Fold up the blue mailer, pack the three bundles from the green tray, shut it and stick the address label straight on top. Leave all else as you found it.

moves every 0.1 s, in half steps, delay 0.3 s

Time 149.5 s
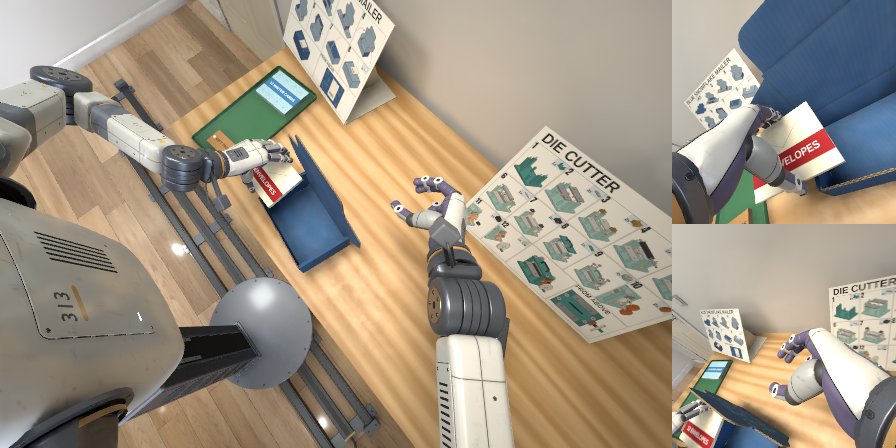C572 R522621299445557561577507564041t515519624i524575625m507575625r490540566l479539560e520586172 L447666334517598512421520442096t516514622i521391623m504392624r487392621l472399604e347617360

L562506410503510494500e580558449
L539502442
L516500474502504498500
hold
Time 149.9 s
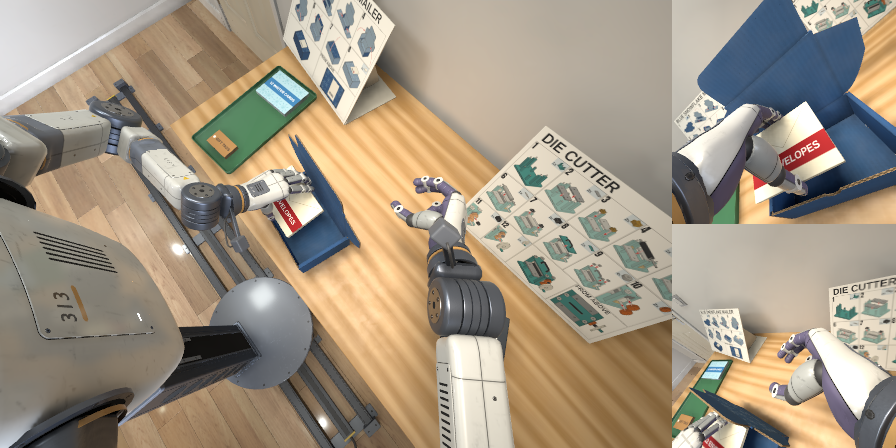C572 R522621299445557561577507564041t515519624i524575625m507575625r490540566l479539560e520586172 L460667315522597514419526448096t516514622i521391623m504392624r487392621l472399604e364634351

hold
hold
Lt498477504m501508501
L500504500
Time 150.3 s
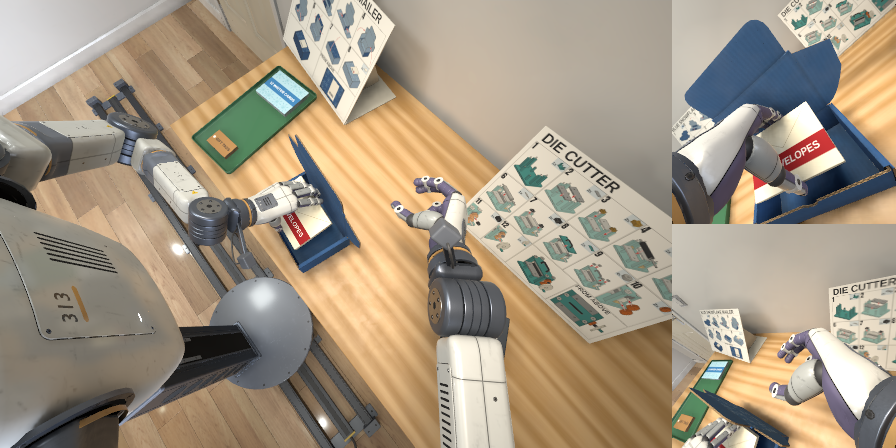C572 R522621299445557561577507564041t515519624i524575625m507575625r490540566l479539560e520586172 L464667309524596515418528451096t516514622i521391623m504392624r487392621l472399604e370638346

L502526502
L504550504498500502500
L505564506
L504564504498500502500e495506492
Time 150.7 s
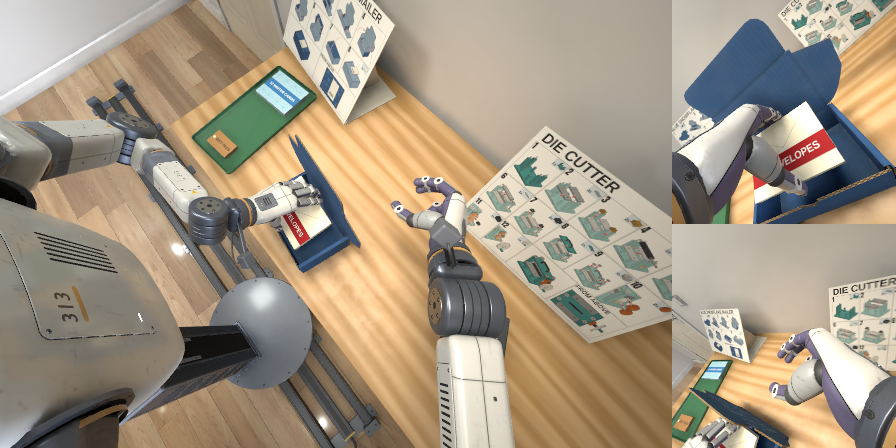C572 R523621299445557561577507564041t515519624i524575625m507575625r490540566l479539560e520586172 L464668309524596514418528451096t515514622i521392623m504392624r487392621l472399604e370638346

L504562502495500507500e502504496
L504554502493500511500e508504495
L502544502493500513500e510502495
L502536502493500511500
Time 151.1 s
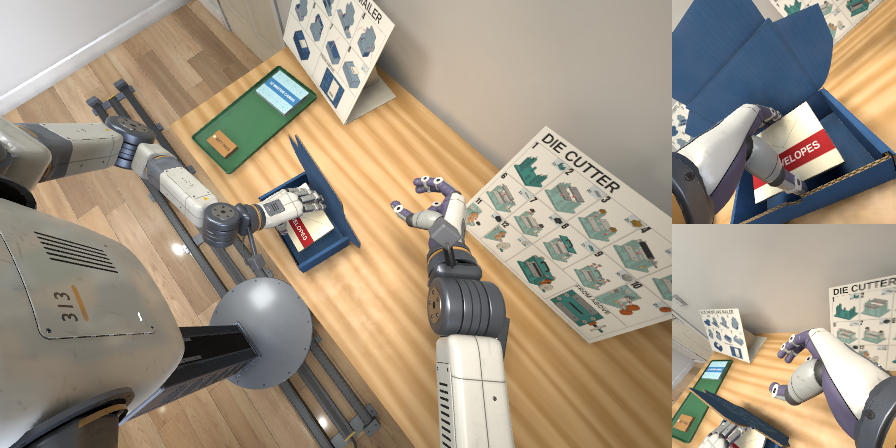C572 R522621299445557561577507564041t515519624i524575625m507575625r490540566l479539560e520586172 L465681310522597513417526450096t515514622i521392623m504392624r487392621l472399604e368639345

L502528502491500513500
L500524502491500515500t500483504i499511503m500506501r500503501
L500514500495500512500t500494501i500504501m500502500r500501500
Lt500501500i500499499m500499499r500499499l500499499
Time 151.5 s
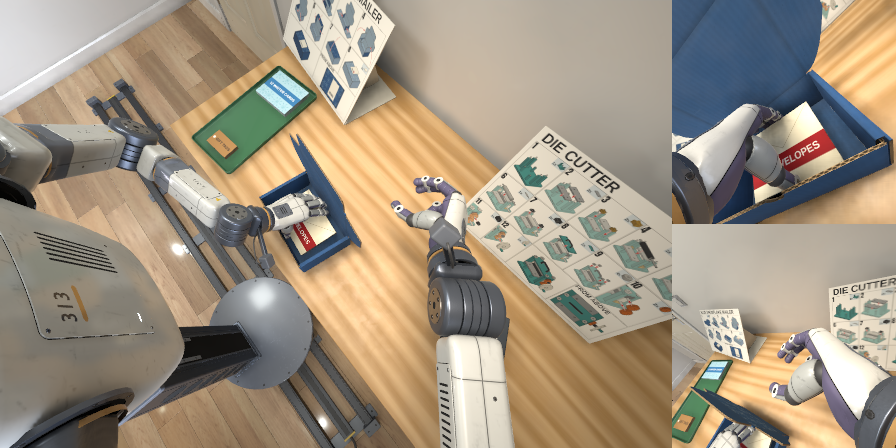C572 R522621299445557561577507564041t515519624i524575625m507575625r490540566l479539560e520586172 L465690310513599507415514449096t515514622i521392623m504392624r487392621l472399604e370640344

L498504498498500502500t500503499i500497498m500496498r500497498l500497498
Lt500506498i500496497m500495497r500495497l500494497
Lt500509496i500495497m500493496r500494497
L500502500t500508496m500492496r500497498
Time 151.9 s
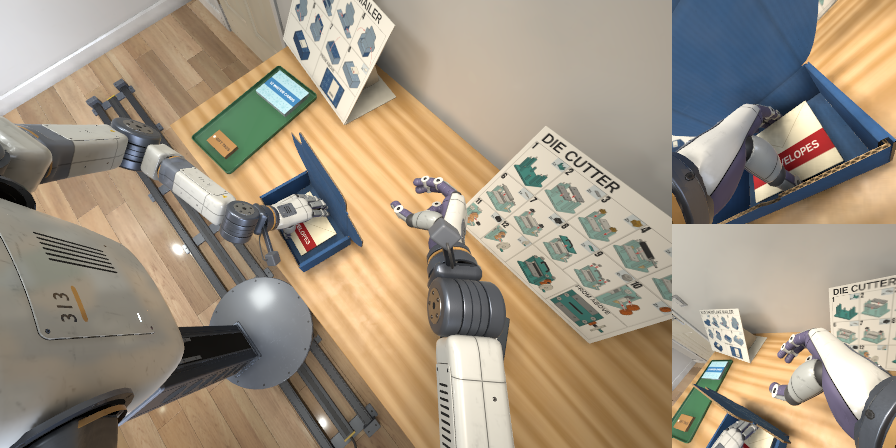C572 R522621299445557561577507564041t515519624i524575625m507575625r490540566l479539560e520586172 L465691310508600505415509449096t515514622i521390622m504391624r487390620l472398603e372640344

Li500501501m500492496r500502501l500499499
Lt501509495i500504502m500491495l500499499
Lt501499500i500503501m500498499r500506504l500501501
Lt501489503i500505502m500501501
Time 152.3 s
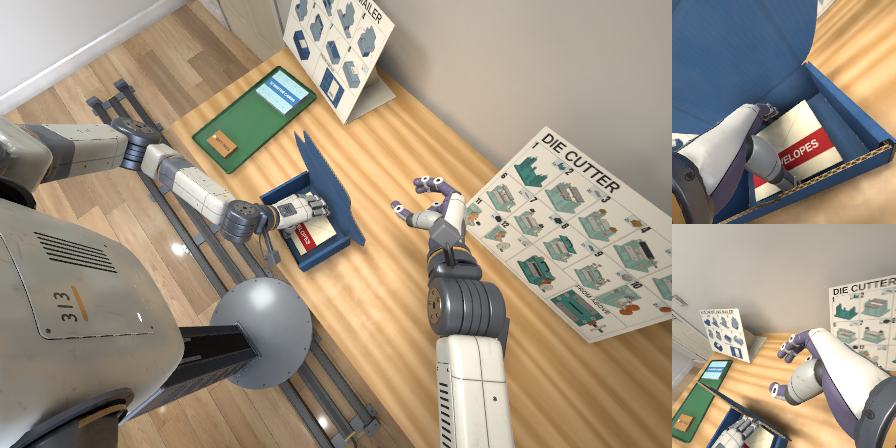C572 R522621299445557561577507564041t515519624i524575625m507575625r490540566l479539560e520586172 L465692310507600504415508448096t515513622i521386619m504390622r487386617l472393600e372640344

Lt501480504i500508502m500503502r500503502
Lt501479504i500509503m500504502r500505501
Lt500482503m500506501r501506502
Lt499485503i500508503
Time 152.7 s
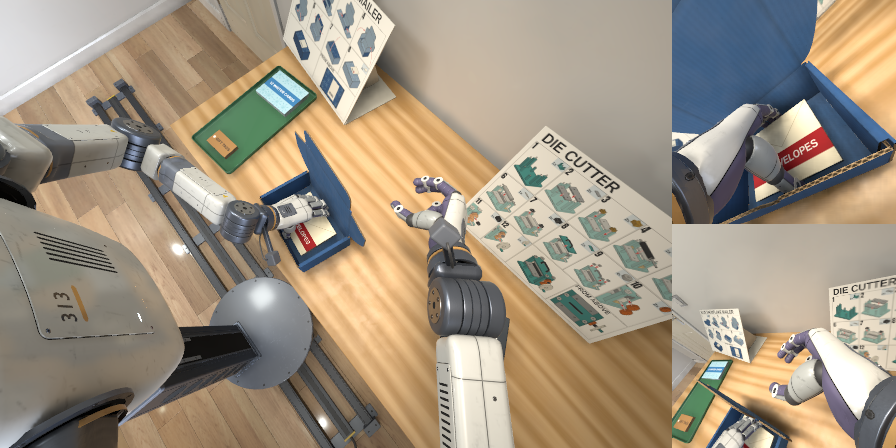C572 R522621299445557561577507564041t515519624i524575625m507575625r490540566l479539560e520586172 L465692310507600504415508449096t515511622i521389621m504389622r487389620l472394601e372640344

Lt498488502i500506502m500503500r501504501
Lt499493501i500503501m500501500r500502500
Lt500499500i500500499m500499500r500500499
Lt500500499i500499499r500499499l500499499
Lr500499500
